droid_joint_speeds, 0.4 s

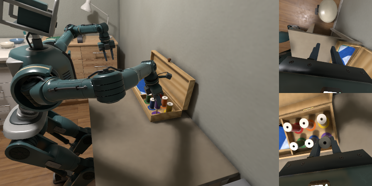R joints 113 40 -113 95 -90 69 -126, 559 -197 891, 34 0 -94, 1 -100 1, 32. L joints 131 70 -110 121 104 -93 -41, 386 301 968, 17 0 -98, 98 0 17, 36. Torso joints 263. Base. Camera 230 -833 1354, 29 81 -51, 95 -30 5

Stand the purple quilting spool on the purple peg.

[-0.04, 0.00, -0.02, 0.00, -0.04, -0.04, 0.02, 0.77, 0.00, 0.00, 0.00, 0.00, 0.00, 0.00, 0.00, 0.67, 0.000, 0.000, 0.000, 0.000]
